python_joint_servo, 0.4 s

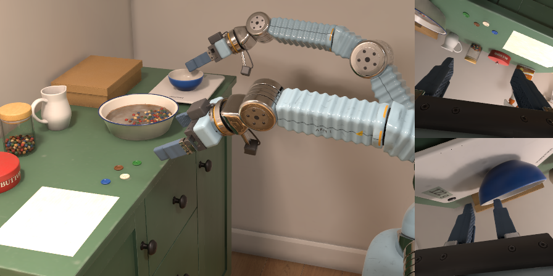R joints 2 28 -10 58 20 38 -29, 752 -338 70, 84 20 -50, -11 97 20, 32. L joints 5 -4 9 93 -3 33 -2, 580 263 144, 85 -21 -49, 9 96 -26, 94. Torso joints 241. Camera 136 1382 717, 29 -85 -43, -95 -31 -1
right.servo_j([0.029, 0.489, -0.178, 1.012, 0.356, 0.668, -0.500])
right.gripper.move(0.032)
left.servo_j([0.084, -0.070, 0.157, 1.620, -0.047, 0.574, -0.032])
left.gripper.move(0.094)
torso.move(0.241)

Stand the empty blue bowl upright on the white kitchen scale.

right.servo_j([0.001, 0.261, -0.189, 1.230, 0.315, 0.681, -0.489])
right.gripper.move(0.076)
